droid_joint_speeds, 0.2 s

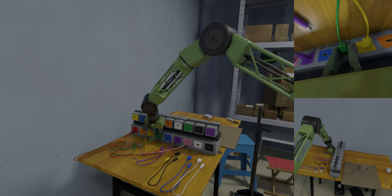R joints 7 55 82 -37 46 110, 991 -219 39, 0 -43 -90, 100 0 0, 26. Torso joints 574. Base. Camera 455 752 472, 53 -83 -18, -84 -54 1

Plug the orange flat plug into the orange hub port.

[-0.01, -0.01, 0.01, 0.00, 0.01, 0.00, 0.75, 0.000, 0.000, 0.000, 0.01]
